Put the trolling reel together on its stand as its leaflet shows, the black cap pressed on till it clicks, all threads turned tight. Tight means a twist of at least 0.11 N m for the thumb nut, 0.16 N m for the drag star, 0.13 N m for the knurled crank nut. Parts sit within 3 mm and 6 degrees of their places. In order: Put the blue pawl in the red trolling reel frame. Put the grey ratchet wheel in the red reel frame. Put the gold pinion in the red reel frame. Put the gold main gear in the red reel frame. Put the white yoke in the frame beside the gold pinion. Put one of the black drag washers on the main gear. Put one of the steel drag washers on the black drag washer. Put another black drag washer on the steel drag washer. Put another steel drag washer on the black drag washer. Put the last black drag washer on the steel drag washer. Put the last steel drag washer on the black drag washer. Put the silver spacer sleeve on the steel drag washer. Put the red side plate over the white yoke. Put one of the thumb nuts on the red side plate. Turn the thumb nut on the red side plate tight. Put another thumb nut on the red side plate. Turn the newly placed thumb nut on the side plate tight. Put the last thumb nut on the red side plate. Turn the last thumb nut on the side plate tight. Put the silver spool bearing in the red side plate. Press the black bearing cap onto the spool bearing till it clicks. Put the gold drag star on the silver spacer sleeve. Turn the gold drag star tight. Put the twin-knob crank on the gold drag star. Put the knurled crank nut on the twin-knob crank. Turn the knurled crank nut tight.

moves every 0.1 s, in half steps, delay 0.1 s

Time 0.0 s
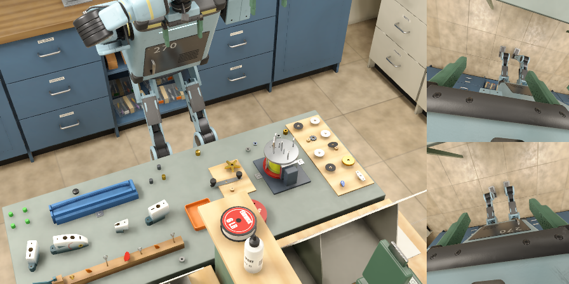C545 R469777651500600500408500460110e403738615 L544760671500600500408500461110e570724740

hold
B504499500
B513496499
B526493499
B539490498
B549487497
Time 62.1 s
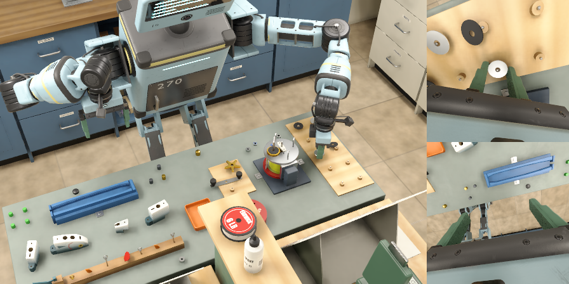C545 R415785550500600500407500463110e349765570 L584850584501600501485501401034e602780659

L481418492500490500500
L466406487500486500500
L451408478500484500500
L439418473501484502500
L428426469501484502500e478460451
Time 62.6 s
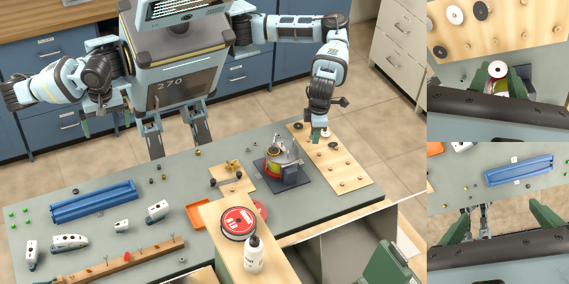C545 R415785550500600500407500463110e349765570 L573826580501600501498501400034e599771654

L421434467500484500500e472454448
L417440465500484500500
L415446463500484500500
L415458463500486500500
L420470465500488500500
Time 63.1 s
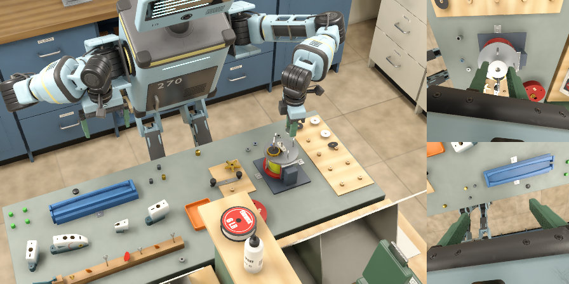C545 R415785550500600500407500463110e349765570 L552811572502600501512501401034e592762641

L444496476500490500500
L467516485498492501500
L488516495
hold
L500500500
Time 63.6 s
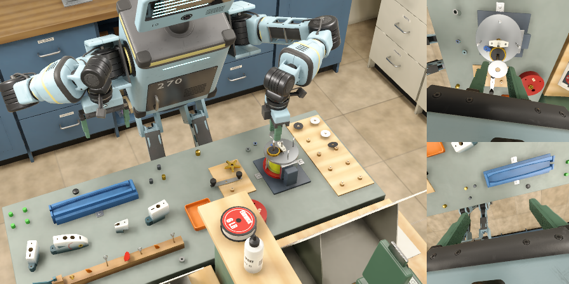C545 R415785550500600500407500463110e349765570 L541811568502600501519500402034e585759632

hold
hold
L500502500
L500504500e497494500
L500508500
L501508502
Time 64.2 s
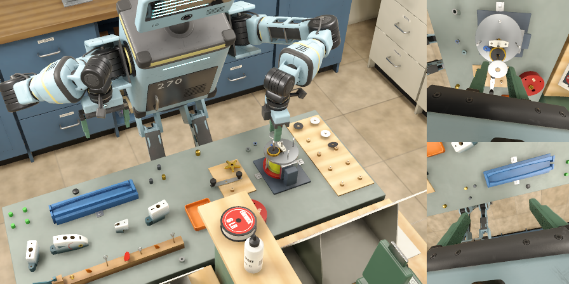C545 R415785550500600500407500463110e349765570 L541812568501600501519500402034e585759632

L501510502
L500514500
L500522500
L500528500
L500528500
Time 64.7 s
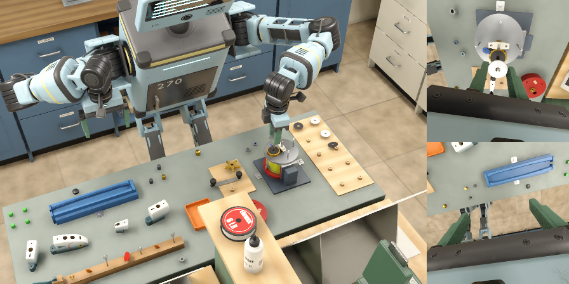C545 R415785550500600500407500463110e349765570 L541817568501600501519500402034e586761632

L500528500
L500528500
L500530500
L500530500
L500528500
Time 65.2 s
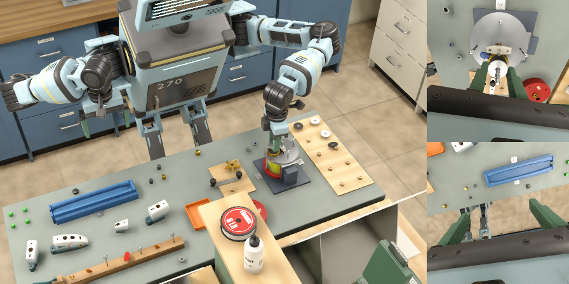C545 R415785550500600500407500463110e349765570 L541825568501600501519500402034e587765631

L500522500
L500512500
L500506500
hold
hold
